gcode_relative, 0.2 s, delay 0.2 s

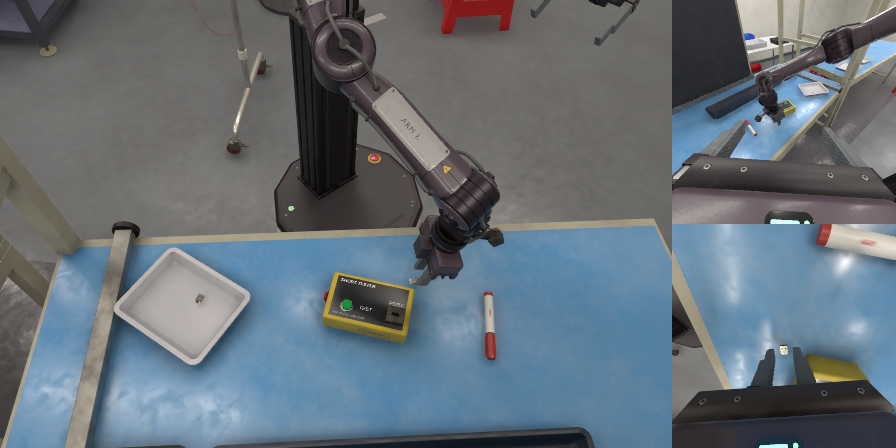R 543 -259 36, -11 -18 -98, 85 -53 0, 25. L 462 75 413, 11 -90 -43, -99 -8 -8, 110. Camera 819 -696 923, -44 35 -83, 61 79 1

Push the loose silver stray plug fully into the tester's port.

T1 G91 G1 X0.2 Y-0.2 Z-9.2
